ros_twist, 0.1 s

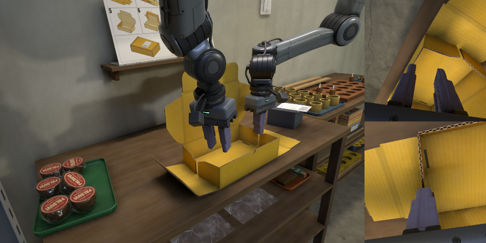R 266 33 68, 0 0 -100, 27 96 0, 0. L 267 288 125, -2 -24 -97, 100 4 -3, 30. Base. Camera 2 729 390, 61 -70 -36, -77 -63 -7

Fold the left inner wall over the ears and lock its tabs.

right_twist: {linear: {x: 0.000, y: 0.000, z: 0.000}, angular: {x: 0.00, y: 0.00, z: 0.00}}
right_gripper: {position: 0.000}
left_twist: {linear: {x: 0.117, y: 0.206, z: 0.019}, angular: {x: -0.28, y: 0.24, z: 1.24}}
left_gripper: {position: 0.030}
cmd_vel: {linear: {x: 0.000, y: 0.000}, angular: {z: 0.00}}
